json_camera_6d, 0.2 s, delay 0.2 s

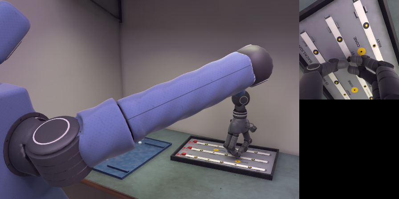R 405 248 1373, 3 97 26, -85 16 -50, 1, tips 0 -14 160, 15 12 161, -15 7 158. Base. Camera 635, -3 -97 -26
{"arm": {"position": [0.405, 0.248, 1.373], "rotation": [0.524, 0.202, -0.827, -0.851, 0.162, -0.500], "gripper": 0.001, "thumb": [0.000, -0.014, 0.160], "index": [0.015, 0.012, 0.161], "middle": [-0.015, 0.007, 0.158]}, "base": [0.000, 0.000, 0.000]}

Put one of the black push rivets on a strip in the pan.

{"arm": {"position": [0.407, 0.249, 1.374], "rotation": [0.524, 0.202, -0.827, -0.851, 0.161, -0.500], "gripper": 0.000, "thumb": [0.000, 0.006, 0.146], "index": [0.015, -0.008, 0.148], "middle": [-0.015, -0.005, 0.151]}, "base": [0.000, 0.000, 0.000]}
